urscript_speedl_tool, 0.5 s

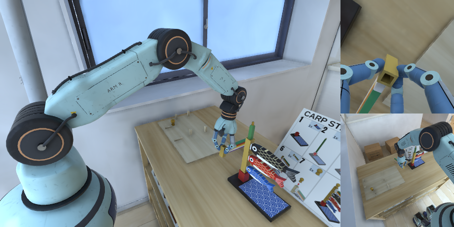R 192 531 642, -15 98 -9, -52 -1 86, 10, tips 0 -28 146, 5 2 146, -5 2 146. Base. Camera 606, -3 47 88, 100 7 0

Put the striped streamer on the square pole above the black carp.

speedl(in_tool([0.004, 0.000, -0.019, 0.00, 0.00, 0.00]), a=5)
rq_move(210)
set_thumb([0.000, 0.000, 0.000])
set_index([0.000, 0.000, 0.000])
set_middle([0.000, 0.000, 0.000])
set_base([0.000, 0.000, 0.000])
